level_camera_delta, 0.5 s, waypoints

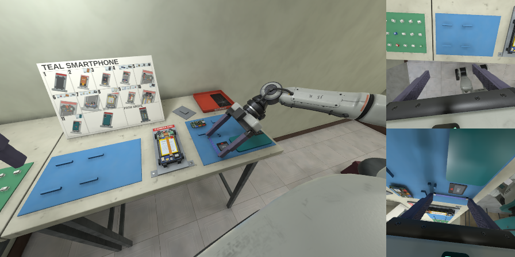R 87 383 339, -67 70 -23, 32 0 -95, 104. L -385 199 104, 0 100 0, 88 0 48, 128. Head -28 42. Camera 407, 0 67 74, 100 0 0

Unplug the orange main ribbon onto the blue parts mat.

R500500500500500500515 L500500500
